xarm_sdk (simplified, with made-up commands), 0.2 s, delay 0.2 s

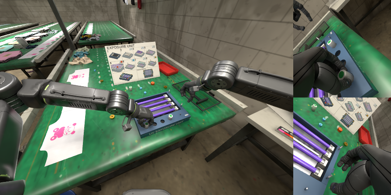R 503 -200 142, 0 0 -100, 97 26 0, 34, tips 13 16 104, 20 62 105, 6 62 105, -9 34 55, -18 33 50. L 398 2 57, 0 -1 -100, -37 93 -1, 12, tips 14 -28 104, 18 -54 105, 3 -51 105, -9 -35 47, -19 -35 43. Base. Head 0 42. Camera 136 -1 471, 74 0 -67, 0 -100 0
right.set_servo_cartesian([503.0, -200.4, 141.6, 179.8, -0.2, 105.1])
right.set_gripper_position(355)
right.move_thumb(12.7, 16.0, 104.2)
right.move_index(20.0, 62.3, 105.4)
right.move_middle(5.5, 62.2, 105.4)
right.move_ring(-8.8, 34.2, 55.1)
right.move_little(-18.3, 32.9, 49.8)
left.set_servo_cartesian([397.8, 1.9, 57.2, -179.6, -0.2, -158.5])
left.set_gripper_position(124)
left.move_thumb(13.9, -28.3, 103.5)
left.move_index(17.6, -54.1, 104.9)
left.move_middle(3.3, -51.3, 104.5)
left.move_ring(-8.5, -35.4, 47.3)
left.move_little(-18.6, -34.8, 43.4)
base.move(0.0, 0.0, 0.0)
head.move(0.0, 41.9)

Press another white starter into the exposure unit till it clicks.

right.set_servo_cartesian([503.3, -199.9, 141.5, 179.9, -0.2, 105.1])
right.set_gripper_position(356)
right.move_thumb(12.6, 16.1, 104.2)
right.move_index(20.0, 62.2, 105.4)
right.move_middle(5.6, 62.6, 105.5)
right.move_ring(-8.8, 34.2, 55.2)
right.move_little(-17.6, 33.0, 49.1)
left.set_servo_cartesian([398.6, 2.9, 42.4, -179.8, -0.2, -158.5])
left.set_gripper_position(0)
left.move_thumb(19.0, -67.1, 78.7)
left.move_index(16.7, -31.4, 94.9)
left.move_middle(4.0, -31.8, 94.0)
left.move_ring(-8.5, -36.2, 47.2)
left.move_little(-18.6, -34.8, 42.4)
base.move(-0.2, 0.1, 0.0)
head.move(-0.1, 41.9)
